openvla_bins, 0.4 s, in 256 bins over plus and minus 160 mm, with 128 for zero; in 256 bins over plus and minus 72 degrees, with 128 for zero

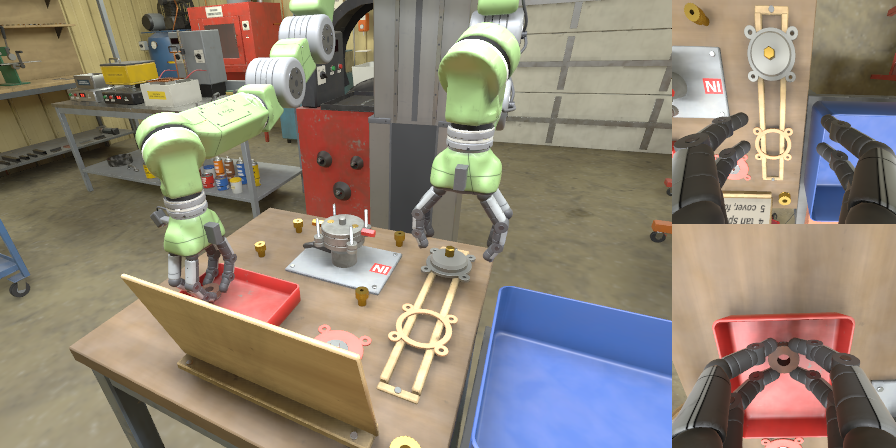R -221 112 650, 6 88 47, 45 -44 78, 11, tips 19 -14 145, 18 13 145, -18 14 145, -18 -13 145. L 189 26 581, 5 88 47, 89 17 -42, 81, tips 18 49 147, 18 -48 147, -18 -48 147, -18 48 147. Base. Camera 1251, -5 -88 -47

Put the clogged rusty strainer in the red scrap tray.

128 139 134 128 128 128 0 128 128 128 128 128 128 128 128 128 128 128 128 128 128 128 128 128 128 163 128 128 128 128 128 128 128 128 128 128 128 128 128 128 128
